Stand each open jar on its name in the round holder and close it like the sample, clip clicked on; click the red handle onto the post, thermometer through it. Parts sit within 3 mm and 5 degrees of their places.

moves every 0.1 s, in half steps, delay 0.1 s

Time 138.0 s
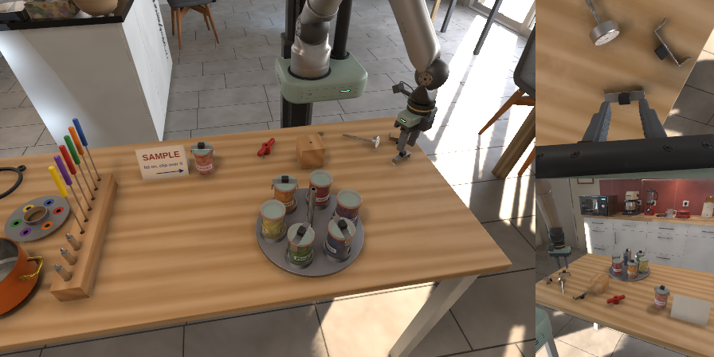C544 R601657437500600500585500553037e559532482

R498510501
R498522501500498500500
R500530500
R500532500
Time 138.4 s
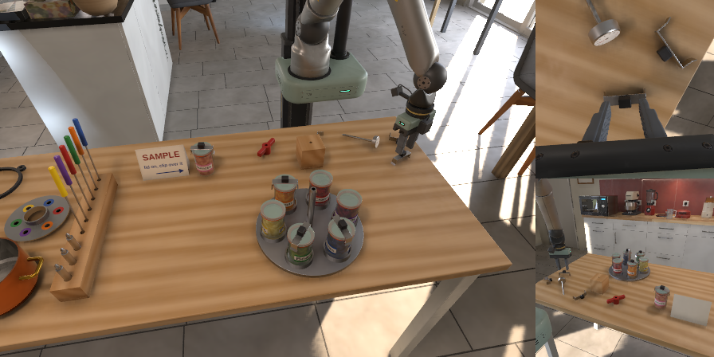C544 R601660437500600500584500554037e560533481

R500524500
R500510500
hold
hold
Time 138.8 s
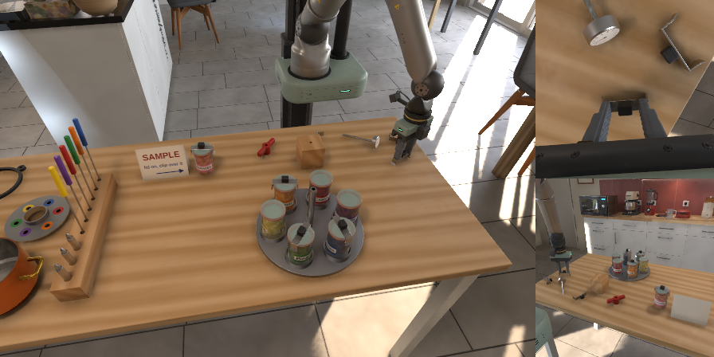C544 R601664437500600500584500554037e561536478

R500500500500500500471
hold
hold
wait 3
R499486496
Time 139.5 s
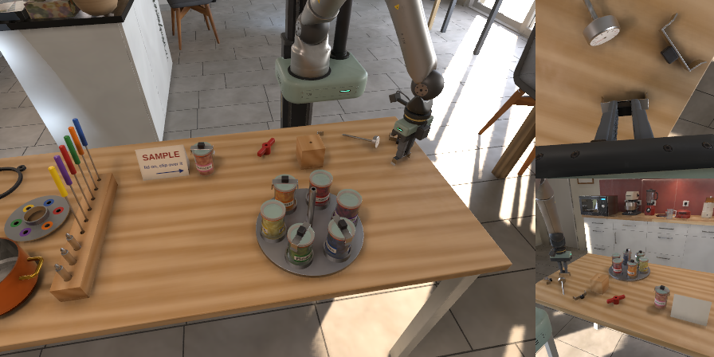C544 R601664437500600500584500554017e561536478

R493470490500502500500
R481454479500506500500
R469440468500508500500
R459430456500510500500
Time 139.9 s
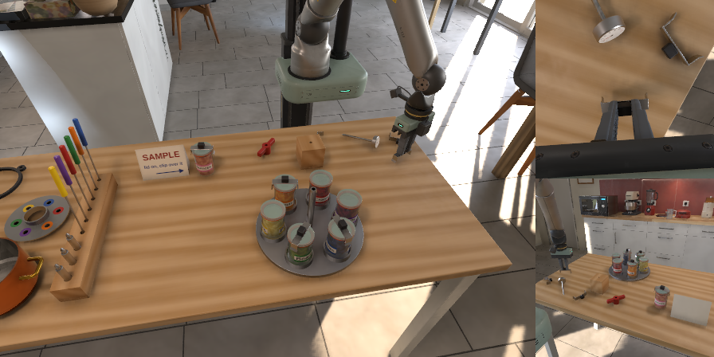C544 R599658435500600500585500552017e558533480

R452426448500514500500
R449426443500514500500
R446428439500514500500
R440442435501514502500
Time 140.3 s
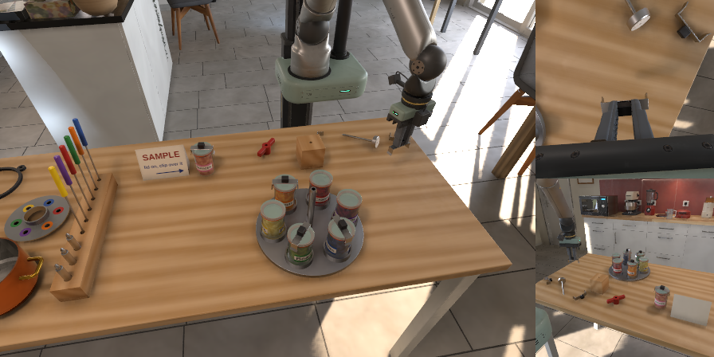C544 R589642424500600500590500544017e550528484

R437460432501514502500
R433476425500514500500
R428486422500514500500
R426496418500514500500
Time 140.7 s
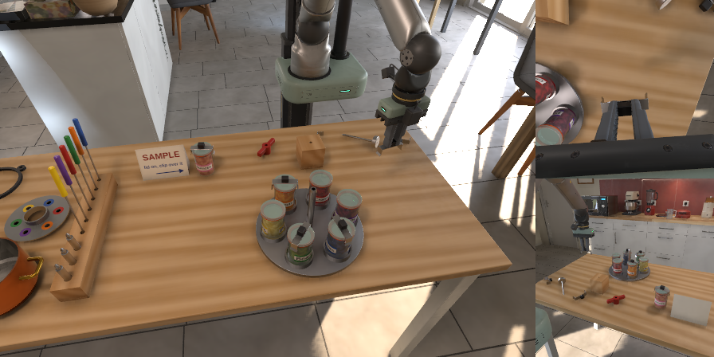C544 R575632408500600500594500534017e545530481

R426500418498514501500
R427506420498514501500
R431512425498514501500
R439520433500512500500
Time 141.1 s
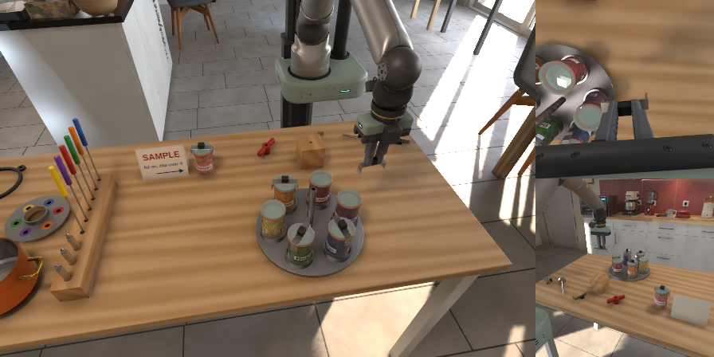C544 R559632390500600500597500524017e540538471

R449520445500510500500
R465516461498508501500
R478512475
R490506488
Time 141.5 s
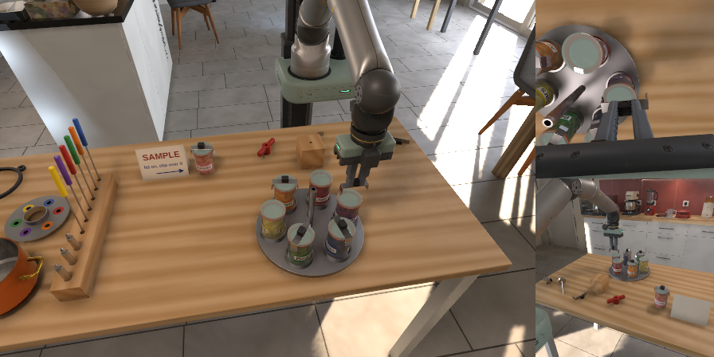C544 R548636378500600500599500516017e536549463

R496504495500502500500
hold
R500500500
hold
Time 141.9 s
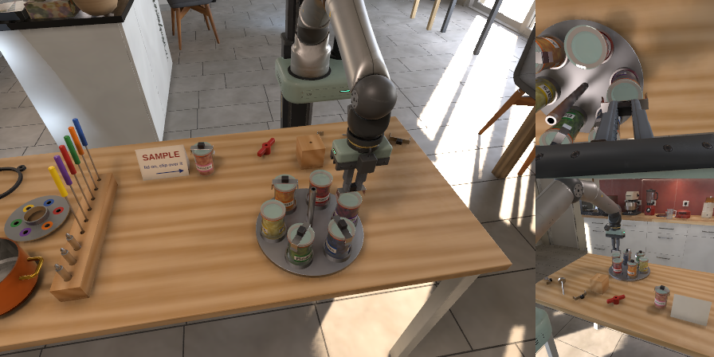C544 R546637376500600500599500515017e536551462

hold
R500504500
R500512500
R500522500
R500528500
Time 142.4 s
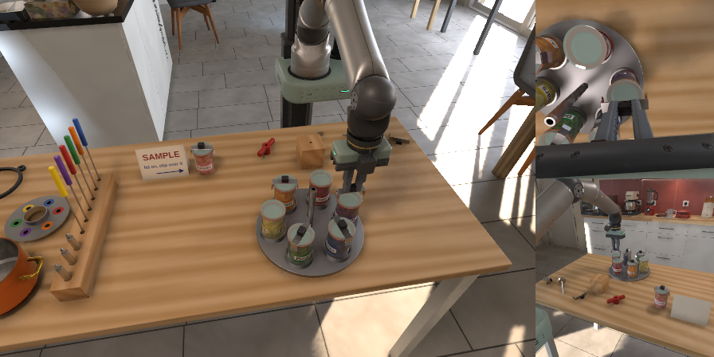C544 R546638376500600500599500515017e536551461

R500524500
R500518500
R500520500e492508494
R500524500
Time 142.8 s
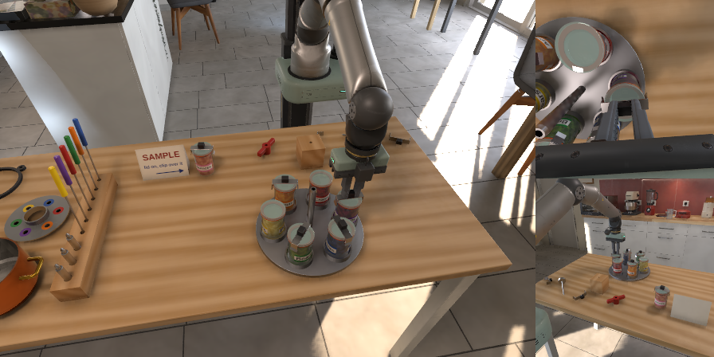C544 R546643376500600500599500515017e536553460

R500532500
R500538500
hold
R500534500
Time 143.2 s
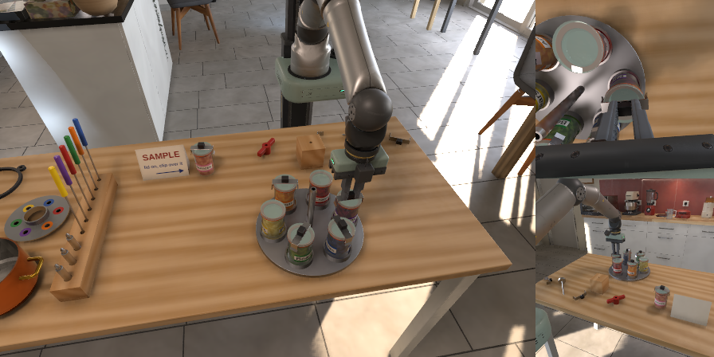C544 R546644376500600499599500515017e535553460

R501516502
R501496502
R500490500
R500486500
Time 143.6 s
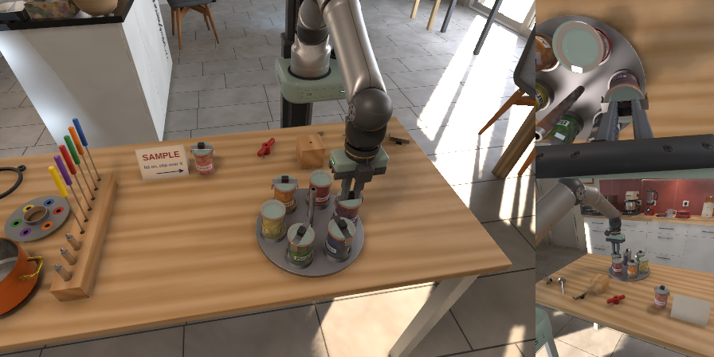C544 R546644376500600499599500515017e535553460

hold
hold
hold
R500504500
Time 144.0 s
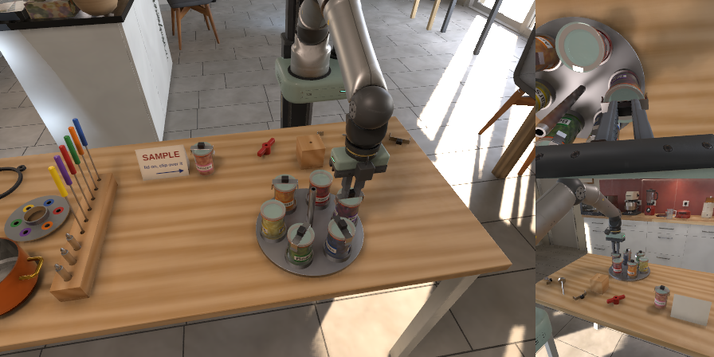C544 R546642376500600500599500515017e535552460

R500510500
R500508500
hold
hold
R498502501500500500517
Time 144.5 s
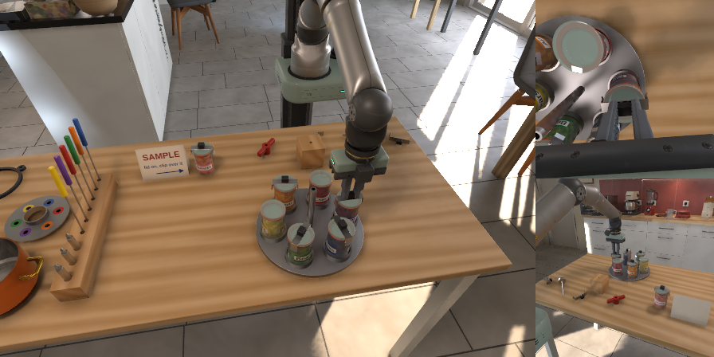C544 R546644376500600500599500515017e535553460

hold
hold
R500500500
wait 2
R501488502
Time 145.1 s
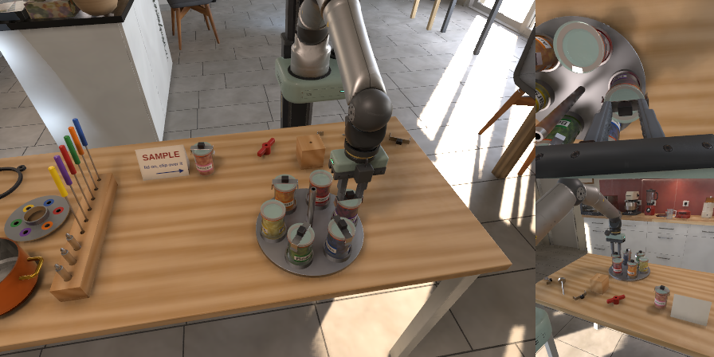C544 R546644376500600500599500515034e535553460

R500476506502502499500
R497468524506512500500
R495466544511522501503
R492466563515532500500
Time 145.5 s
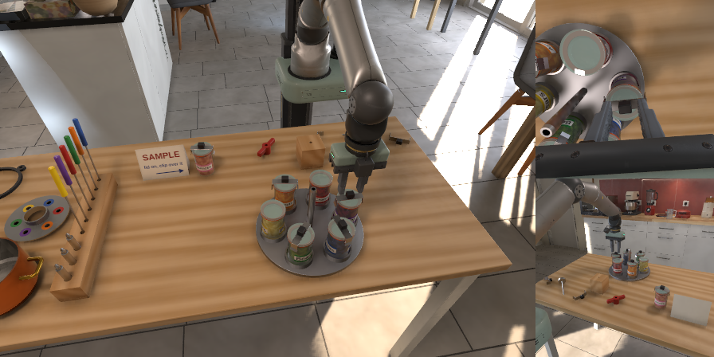C544 R546639379500600502599500511034e535550462

R488470577519540500500
R485474588520544498500
R487476594522548495500
R487482598523550493500
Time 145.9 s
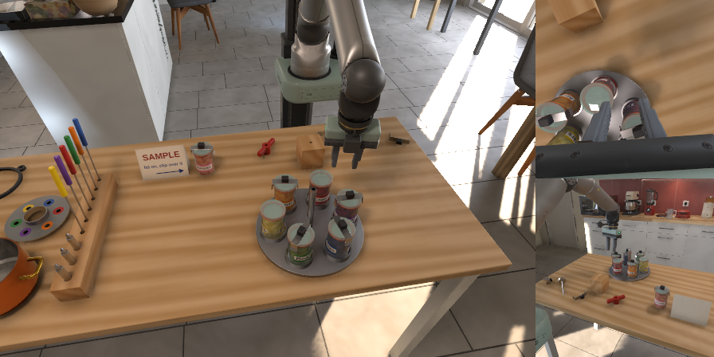C544 R543633395503599514598500482037e534540470

R487490598522550491500
R485494599522550489500
R485496599521550487500
R485498599519550486500
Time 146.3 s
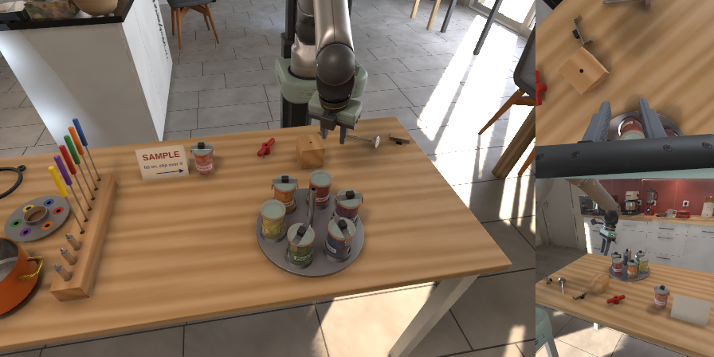C544 R540630417517595526584500446037e531530481

R485500601518550484500
R487502598515550481500
R487508592513550481500
R488522581513548481500
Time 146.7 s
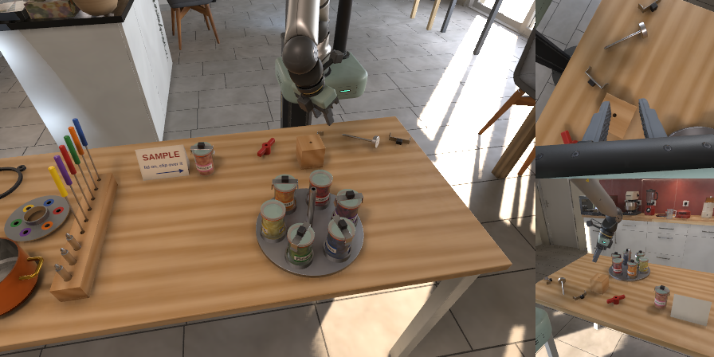C544 R537630438539588527558499419037e526522493

R489540566511546480500
R491556553506544479500
R493566544504542480500
R495574537503542482500
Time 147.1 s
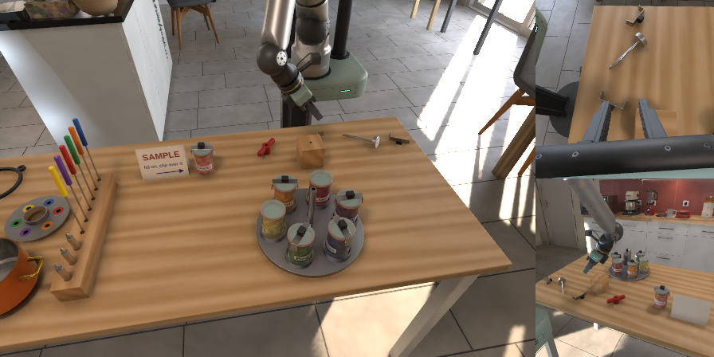C544 R535638454559579515525500403037e519521498

R496576533503542482500e430536478
R494568529501536483500
R495558525498530486500
R497540518500522492500
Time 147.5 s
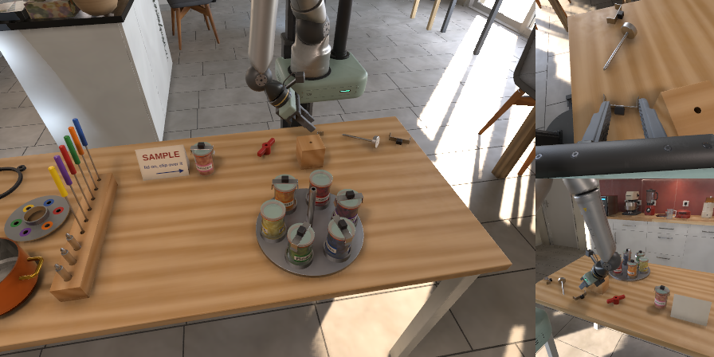C544 R534654461572569496495500400037e505529493

R497524511501514496500
R500514506499508496500
hold
R500502500
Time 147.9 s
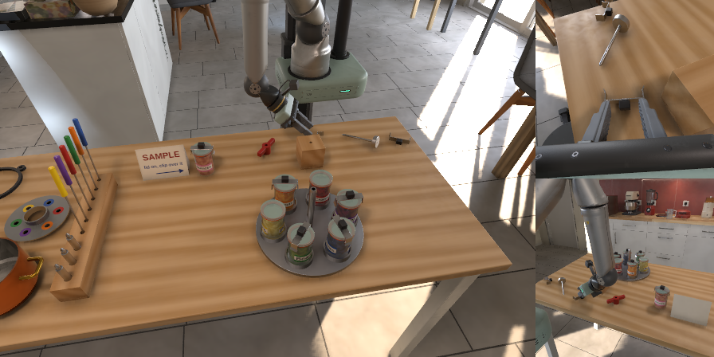C544 R533660464574565487482500402037e497534491

hold
hold
hold
R504510501
R509520501
